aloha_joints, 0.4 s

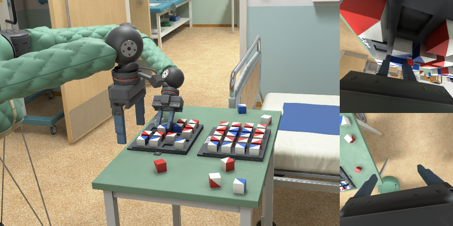R joints 100 52 -88 89 -84 100 -142, 847 -373 270, 0 0 -100, 0 -100 0, 110. L joints 85 59 -97 109 120 -48 123, 730 181 45, 0 -71 -71, 100 0 0, 31. Torso joints 538. Camera 1277 -1334 695, -30 89 -35, 95 30 -5
[1.475, 1.023, -1.698, 1.894, 2.094, -0.832, 2.153, 0.28, 1.753, 0.908, -1.539, 1.560, -1.465, 1.742, -2.478, 1.00, 0.538]

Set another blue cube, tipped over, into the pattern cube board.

[1.463, 1.020, -1.698, 1.888, 2.090, -0.826, 2.145, 0.19, 1.753, 0.908, -1.539, 1.560, -1.465, 1.741, -2.478, 1.00, 0.538]
